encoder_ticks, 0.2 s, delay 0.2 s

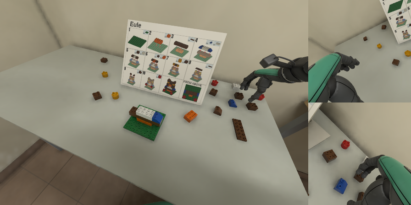R joints 98 100 -76 118 69 -64 42, 500 -465 92, 1 -1 -100, 94 -34 1, 57, tips 15 10 124, 24 83 125, 7 82 125, -10 40 66, -22 39 59. L joints 122 70 -58 106 91 -99 27, 498 299 333, 0 -1 -100, -99 17 0, 96, tips 15 12 123, 21 -106 124, 4 -106 125, -13 -107 122, -28 -104 102. Torso joints 116. Base. Head -9 29. Camera 222 -14 383, 67 -14 -73, -15 -99 5
3164,3188,1185,3386,2836,1318,2530,57,15,10,124,24,83,125,7,82,125,-10,40,66,-22,39,59,3439,2843,1392,3258,3083,917,2359,96,15,12,123,21,-106,124,4,-106,125,-13,-107,122,-28,-104,102,116,0,0,2048,1944,2383

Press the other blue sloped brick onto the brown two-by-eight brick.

3129,3145,1160,3364,2782,1354,2580,57,15,11,124,24,82,125,7,82,125,-10,41,65,-21,39,59,3439,2843,1392,3258,3083,917,2359,96,15,12,123,21,-106,124,4,-106,125,-13,-107,122,-28,-104,102,116,0,0,2048,1945,2383
